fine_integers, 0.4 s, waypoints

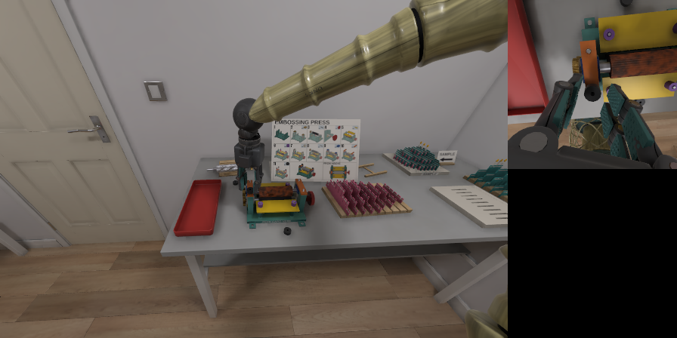R 593 -9 151, 0 0 -100, -37 -93 0, 38. Base. Camera 139 -4 511, 83 -3 -55, -4 -100 0
59299,-892,15094,-30835,5914,23,3803,0,0,0

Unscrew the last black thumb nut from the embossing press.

59203,-883,13201,-30839,5897,25,3804,7,1,4
